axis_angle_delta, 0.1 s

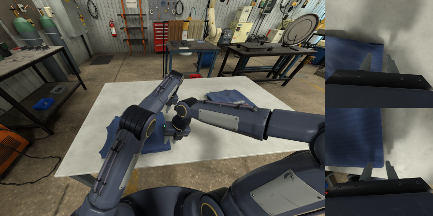R 330 -75 854, 0 26 -97, 3 -97 -26, 36. L 543 -66 861, -1 26 -97, 3 -97 -26, 37. Base. Camera 55 -10 1338, 73 -7 -68, -10 -99 0

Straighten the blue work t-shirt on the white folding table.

right position: 0.1 -0.2 -1.6; rotation: 0.20 -0.89 -0.41 0.1
left position: 0.0 -0.1 -1.9
base: 0.0 0.0 0.0
